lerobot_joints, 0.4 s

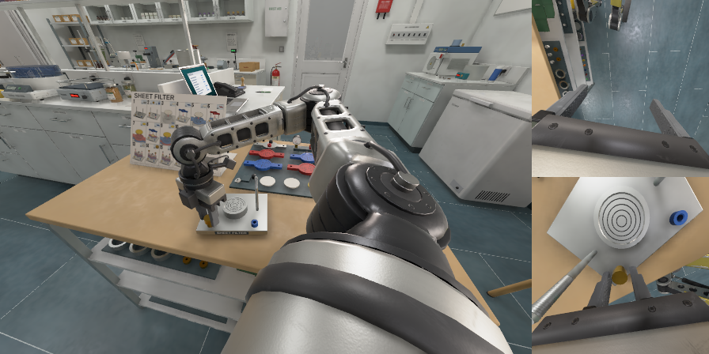R joints 103 70 -109 122 -89 82 146, 360 -284 848, 0 0 -100, -100 8 0, 33. L joints 136 40 -99 82 123 -115 47, 406 224 1171, 0 0 -100, 0 100 0, 110. Torso joints 321. Base. Head -62 36. Camera 81 -77 1210, 38 -71 -59, -88 -47 0
{"right_j1.pos": 103.2, "right_j2.pos": 70.1, "right_j3.pos": -108.8, "right_j4.pos": 122.4, "right_j5.pos": -89.4, "right_j6.pos": 82.2, "right_j7.pos": 146.3, "right_grip.pos": 30, "left_j1.pos": 136.0, "left_j2.pos": 40.0, "left_j3.pos": -98.5, "left_j4.pos": 81.6, "left_j5.pos": 123.3, "left_j6.pos": -115.5, "left_j7.pos": 46.8, "left_grip.pos": 100, "t1.pos": 321.0, "forward.pos": 0.0, "left.pos": 0.0, "turn_left.pos": 0.0, "pan.pos": -62.0, "tilt.pos": 36.1}

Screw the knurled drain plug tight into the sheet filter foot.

{"right_j1.pos": 101.7, "right_j2.pos": 69.8, "right_j3.pos": -107.8, "right_j4.pos": 122.1, "right_j5.pos": -90.0, "right_j6.pos": 82.4, "right_j7.pos": 98.4, "right_grip.pos": 30, "left_j1.pos": 135.8, "left_j2.pos": 40.3, "left_j3.pos": -98.6, "left_j4.pos": 82.3, "left_j5.pos": 123.2, "left_j6.pos": -115.1, "left_j7.pos": 46.9, "left_grip.pos": 100, "t1.pos": 324.1, "forward.pos": -0.1, "left.pos": 0.0, "turn_left.pos": 0.0, "pan.pos": -62.0, "tilt.pos": 36.1}
